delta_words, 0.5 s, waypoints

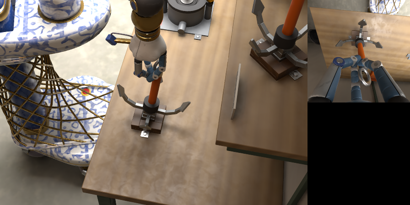R -14 906 743, 0 100 -1, 61 1 79, 2, tips 0 -2 143, -8 6 141, -11 -9 145. Base. Camera 1127, 0 81 58, 100 0 0

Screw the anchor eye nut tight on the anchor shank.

R right 1 away 1 cw 9 close 2t500495502i507498503m509510500 B500500500
